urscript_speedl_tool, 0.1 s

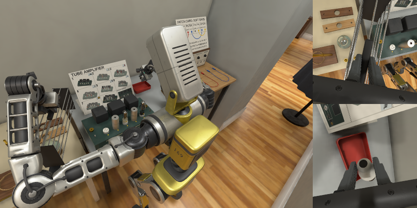R -33 744 1090, -35 85 39, -52 -52 68, 34. L -372 509 453, -9 91 41, 98 0 22, 16. Base. Camera 885, 8 68 73, 99 -12 0

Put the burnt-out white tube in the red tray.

speedl(in_tool([-0.003, -0.012, 0.021, 0.00, 0.00, 0.00]), a=5) # right
rq_move(208) # right
speedl(in_tool([0.000, 0.000, 0.000, 0.00, 0.00, 0.00]), a=5) # left
rq_move(254) # left
set_base([0.000, 0.000, 0.00])
